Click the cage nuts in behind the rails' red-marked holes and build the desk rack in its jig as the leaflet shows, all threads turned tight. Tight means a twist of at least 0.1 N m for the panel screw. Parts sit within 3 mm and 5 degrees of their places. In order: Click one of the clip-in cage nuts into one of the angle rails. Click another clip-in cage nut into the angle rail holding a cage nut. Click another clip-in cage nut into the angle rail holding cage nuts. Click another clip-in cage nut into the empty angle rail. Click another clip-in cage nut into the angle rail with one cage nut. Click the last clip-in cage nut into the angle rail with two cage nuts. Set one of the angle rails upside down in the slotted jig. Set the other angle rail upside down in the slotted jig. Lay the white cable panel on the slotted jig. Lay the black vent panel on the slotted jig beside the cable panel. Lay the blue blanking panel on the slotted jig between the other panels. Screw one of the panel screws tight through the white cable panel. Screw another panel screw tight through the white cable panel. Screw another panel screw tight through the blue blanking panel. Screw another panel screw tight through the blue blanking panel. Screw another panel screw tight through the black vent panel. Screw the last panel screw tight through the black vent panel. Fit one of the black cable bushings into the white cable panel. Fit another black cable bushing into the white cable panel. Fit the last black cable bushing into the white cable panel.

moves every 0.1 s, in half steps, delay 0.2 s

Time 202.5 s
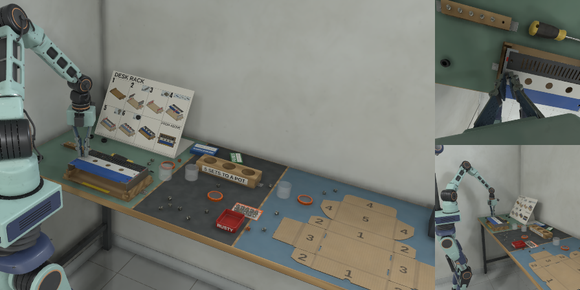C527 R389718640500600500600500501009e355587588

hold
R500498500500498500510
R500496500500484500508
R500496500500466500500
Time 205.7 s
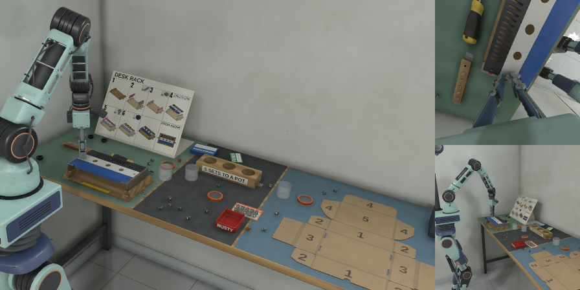C527 R390718640500600500535500406017e403584581

R500500500502394501500
R501502498500394500500
R500500500500396500500
R500500500500400500500
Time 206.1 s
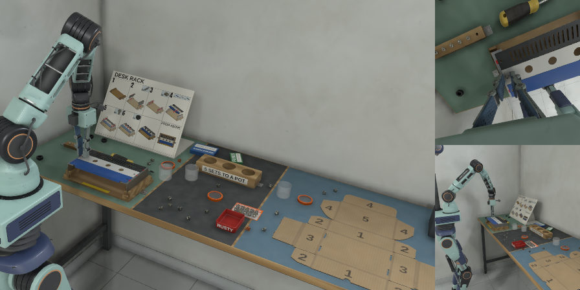C527 R390718640500600500591500459017e411588580

R500500500500424500500
R500502500500450500500
R499500502499476502500
R500500500499492502500
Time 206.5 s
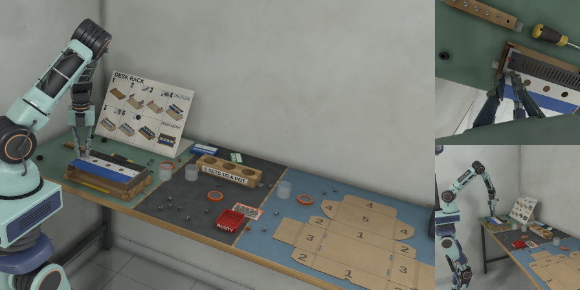C527 R390718640500600500598500522017e418591579

hold
hold
R500500500500516500483
R501500498500536500500
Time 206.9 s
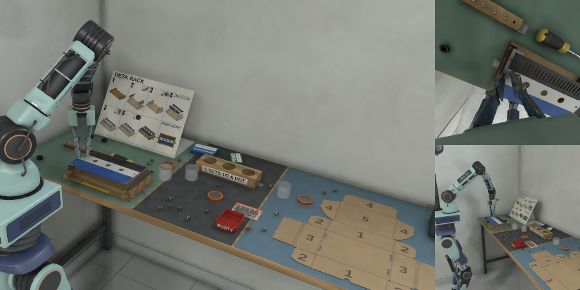C527 R390718640500600500596500529017e419592579

R501500498500568500500
R500500500500594500500
R498500499498606499500
R498500499498608499500
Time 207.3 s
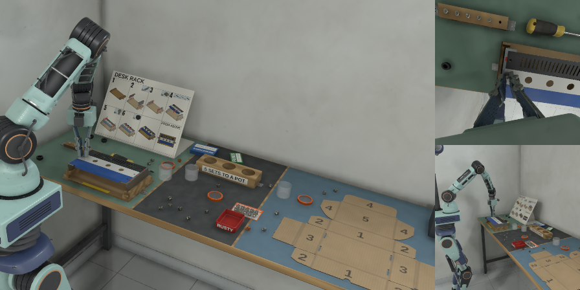C527 R390718640499600500598501482009e415589579

R498500499501608498500
R498500499501606498500
R500500500498608499500
R500500500497608501500
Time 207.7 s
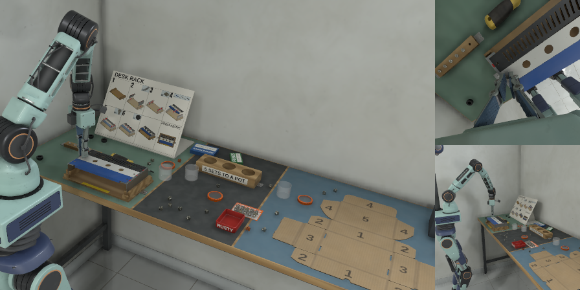C527 R390718640500600500563500423009e408586580

R500500500500608500500
R498500499501608498500
R498500499500608500500
R500500500498610499500
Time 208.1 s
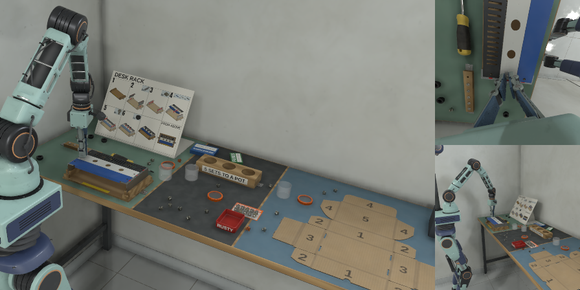C527 R390718640499600500488500401009e401584581

R500500500498610499500
R500500500500608500500
R500500500501606498500
R500500500500608500500
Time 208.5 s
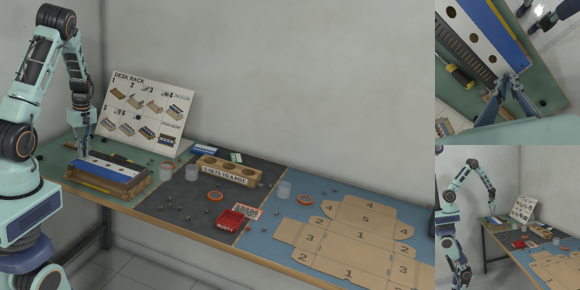C527 R390718640499600500420499440009e392582582

R500500500498608499500
R502500501498608499500
R502500501500608500500
R502500501501610498500
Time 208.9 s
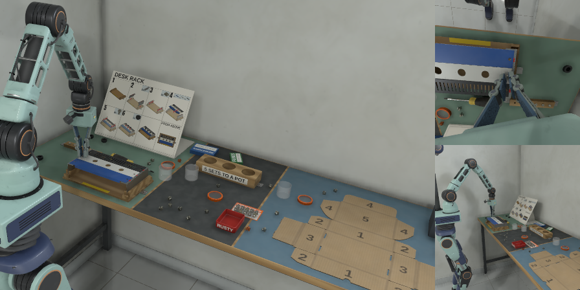C527 R389718640499600500401499516009e385581583

R500500500499610497500
R500500500498608499500
R500500500500608500500
R502500501500606500500
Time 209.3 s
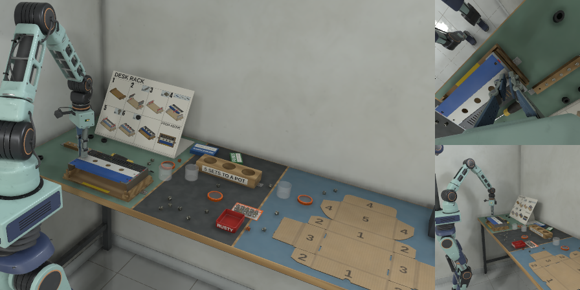C527 R389718640499600500444499583009e377581584

R500498500498608499500
R500498500499608497500
R501498498499608497500
R501498498500608500500
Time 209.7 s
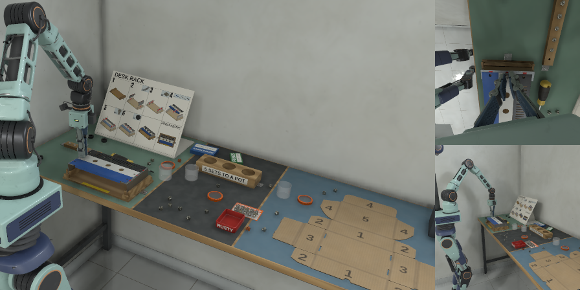C527 R389718640499600500521500598009e369583585

R502498501500608500500
R500498500498606499500
R500498500498608499500
R501498498501602498500
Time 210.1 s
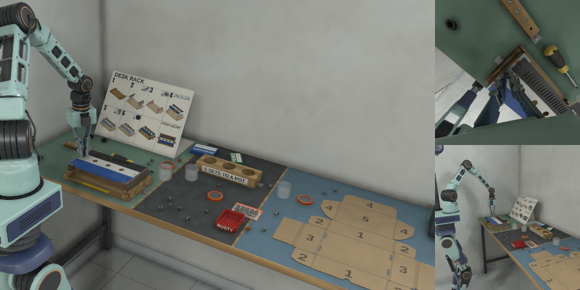C527 R389718640499600500585500552009e361585587

R501498498501564498500
R501498498500522500500
hold
hold
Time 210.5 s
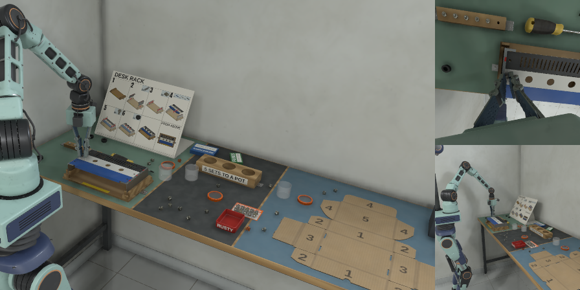C527 R389718640500600500600500497009e353588587

R500498500498484499510
R500496500498464499508
R501496498500434500500
R498500499502408501500
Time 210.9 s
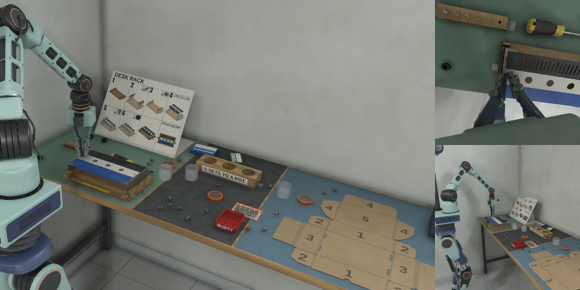C527 R389718640500600500600500504012e354588588

R500500500500396500500
R500500500500394500500
R500500500500394500500
R500500500500394500500
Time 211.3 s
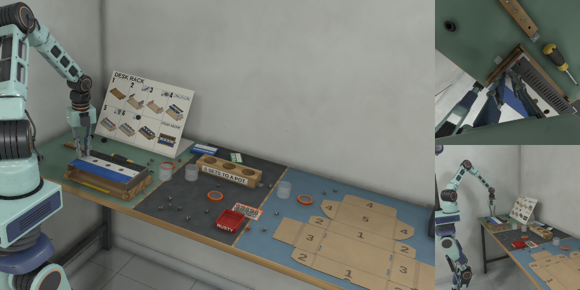C527 R389718640500600500575500566017e360585586

R500500500500392500500
R500500500499394502500
R500500500499394502500
R500500500502396501500
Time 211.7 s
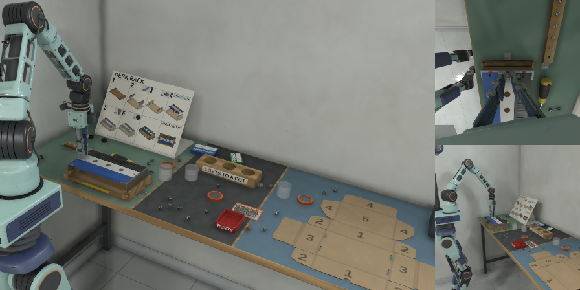C527 R389718640500600500505500600017e368583585

R500500500500394500500
R500500500500392500500
R500500500500394500500
R500500500500394500500
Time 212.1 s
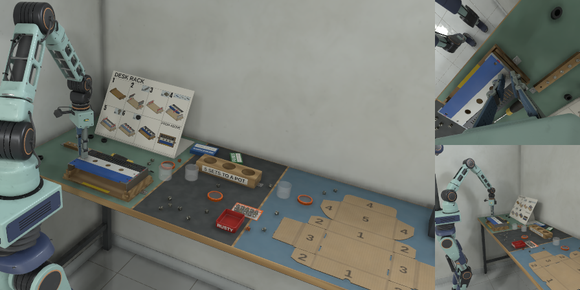C527 R390718640500600500432500573017e376581584

R500500500500394500500
R500500500499392502500
R500500500499394502500
R500500500500394500500
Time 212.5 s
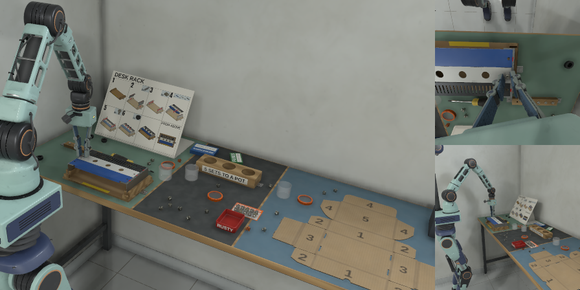C527 R389718640500600500400500503017e384581583

R500502500500394500500
R501502498500392500500
R500500500500394500500
R500500500500394500500
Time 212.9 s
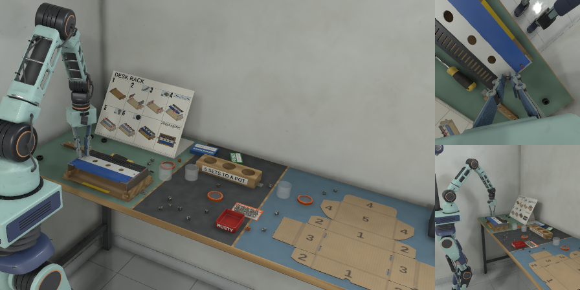C527 R390718640499600500428499430017e392582582

R500500500502394501500
R501500498499394502500
R500500500500394500500
R499500502502394501500e529510497
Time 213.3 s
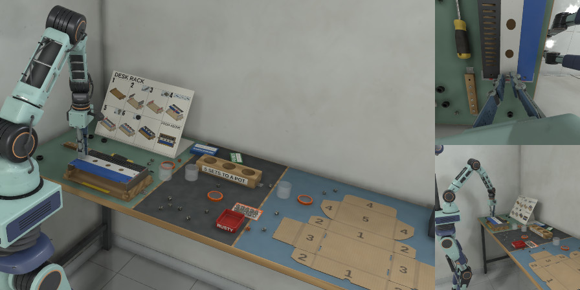C527 R390718640500600500500500400017e400583581

R498500499500394500500
R500500500500392500500
R500500500500392500500
R501502498500394500500
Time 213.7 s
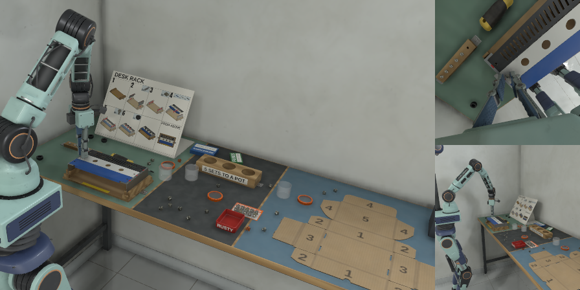C527 R390718640500600500578500437017e409587580

R500500500502394501500
R500500500500398500500
R500500500500422500500
R499502502500450500500
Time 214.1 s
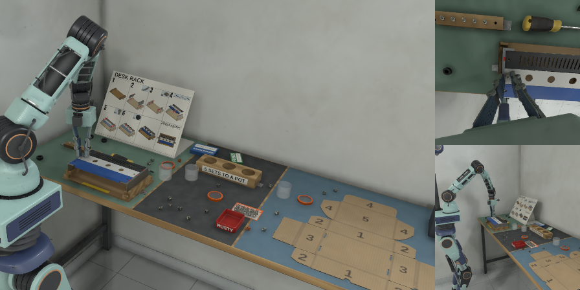C527 R390718640500600500599500511017e417591579

R500502500500478500500
R500502500499494502500
hold
hold
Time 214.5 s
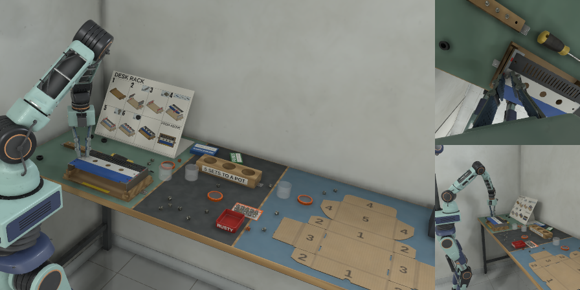C527 R390718640500600500594500533017e419592579

R500500500500516500483
R500500500500536500500
R500500500500566500500
R500500500500594500500
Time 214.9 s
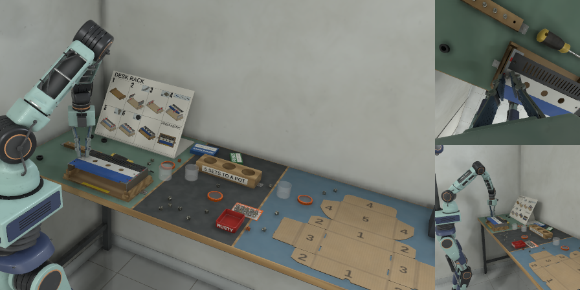C527 R390718640499600500598501521010e419592579

R500500500498606499500
R498500499498608499500
R498500499499610497500
R501500498501608498500
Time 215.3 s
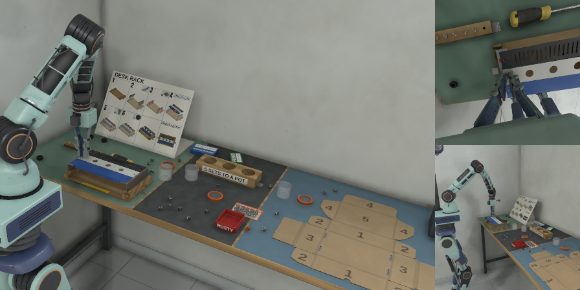C527 R390718640499600500586501449009e411588580

R500500500500608500500
R500500500500610500500
R498500499498608499500
R500500500498608499500
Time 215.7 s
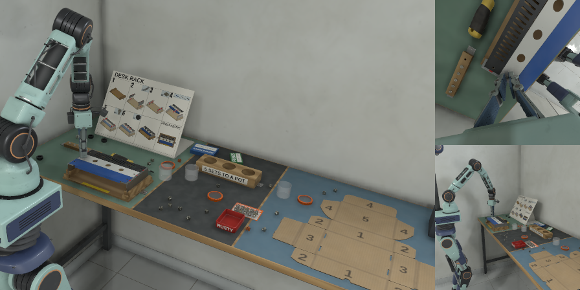C527 R390718640499600500531500405009e405585581

R500500500500608500500
R500500500500608500500
R500500500498608499500
R500500500498608499500
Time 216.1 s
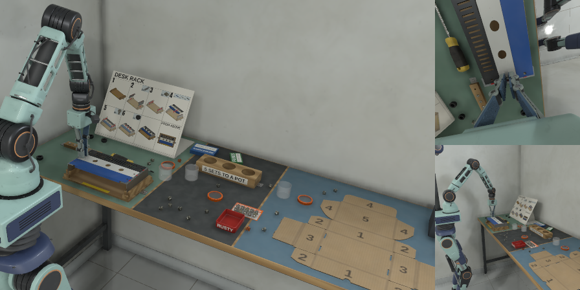C527 R390718640499600500453500412009e396583582

R500500500500608500500
R500500500500608500500
R500500500500610500500
R500498500498610499500
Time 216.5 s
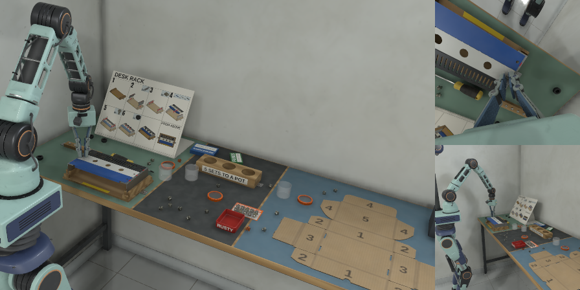C527 R390718640499600500404499474009e389582583

R500498500498608499500
R500498500500610500500
R500500500500610500500
R500498500500608500500
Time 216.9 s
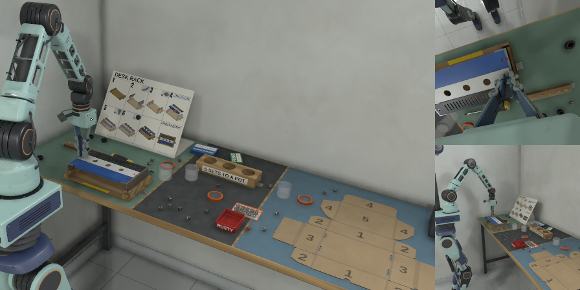C527 R389718640499600500415499552009e381581584

R500498500498608499500
R500498500498610499500
R500498500500610500500
R500498500501608498500
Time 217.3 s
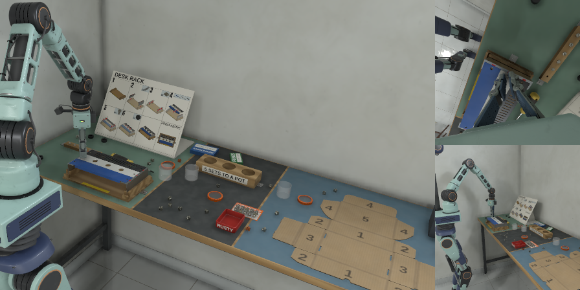C527 R389718640499600500479500598009e373582585

R500498500501608498500
R500498500498608499500
R500498500500610500500
R501498498500608500500
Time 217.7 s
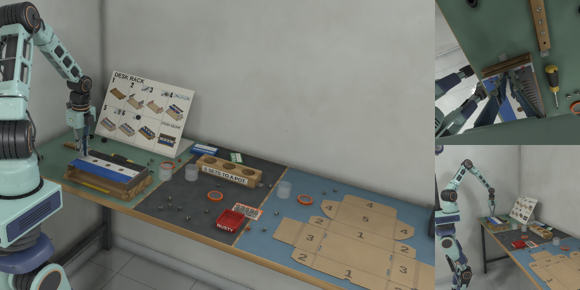C527 R389719640500600501557500582009e365584586

R501498498500608500500
R500498500498602499500
R500498500498564499500
R500498500500522500500
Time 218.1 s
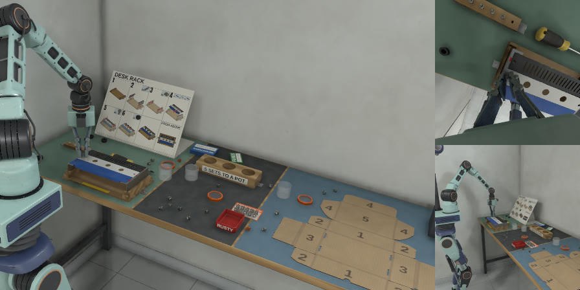C527 R389719640499600500599501515009e356587587

R501498498500504500500
hold
hold
hold
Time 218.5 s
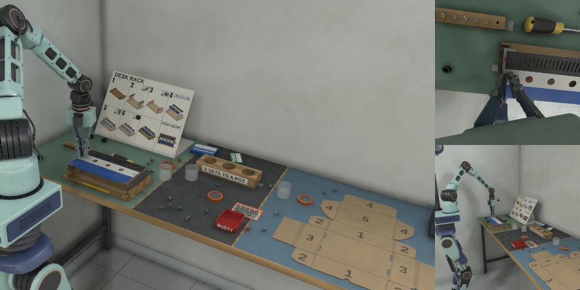C527 R389719640500600500600500496009e353588588

hold
R501496498
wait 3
R501496498500484500510
R501494498500464500508
R501496498500434500500
